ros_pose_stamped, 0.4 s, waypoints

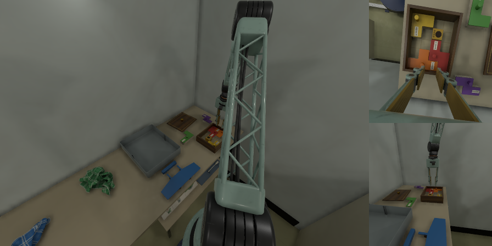R 474 -700 888, 1 -1 -100, 100 2 1, 40. Base. Camera 40 151 1662, 54 -54 -64, -70 -71 0
pose: {position: {x: 0.4736, y: -0.7003, z: 0.8883}, orientation: {x: 0.700, y: 0.714, z: -0.001, w: 0.005}}
gripper: {position: 0.0404}
base: {forward: 0.0000, left: 0.0000, turn_left: 0.000}

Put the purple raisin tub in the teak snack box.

pose: {position: {x: 0.6262, y: -0.7368, z: 0.8834}, orientation: {x: 0.691, y: 0.723, z: -0.002, w: 0.002}}
base: {forward: 0.0000, left: 0.0001, turn_left: 0.000}
